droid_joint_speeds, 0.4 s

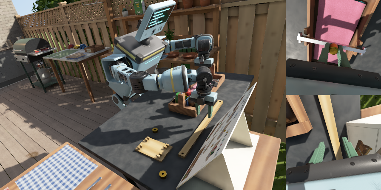R joints 125 28 -87 56 90 -94 -62, 671 -264 875, 0 0 -100, 100 -1 0, 49. L joints 125 29 -82 98 93 -99 -20, 518 114 905, 0 0 -100, -100 -1 0, 23. Torso joints 318. Base. Camera 966 -983 1425, -61 64 -47, 77 62 -17

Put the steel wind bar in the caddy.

[0.00, 0.00, 0.00, 0.00, 0.00, 0.00, 0.00, 0.55, -0.04, 0.00, -0.01, 0.01, -0.03, 0.03, 0.00, 1.00, 0.000, 0.000, 0.000, 0.000]
